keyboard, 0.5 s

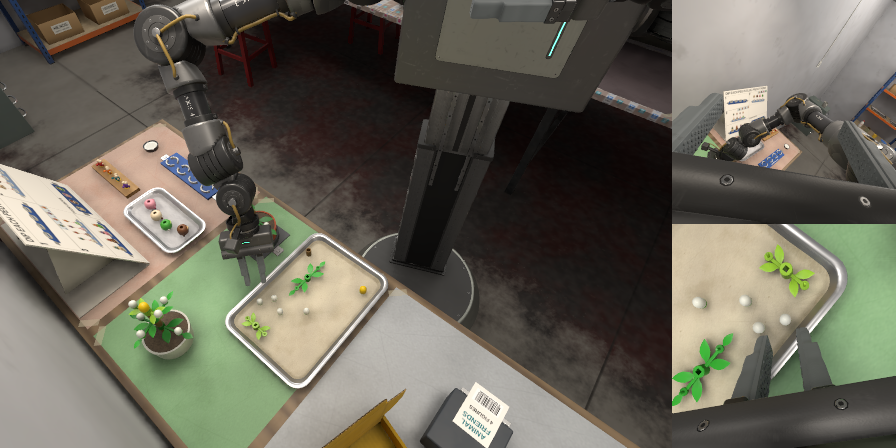R -186 793 435, 9 89 -45, -98 0 -19, 24. L 159 172 476, -99 7 14, 11 -27 96, 110. Camera 865, 0 80 60, 100 0 0

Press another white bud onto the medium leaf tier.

R> d2 f17 s19 q2
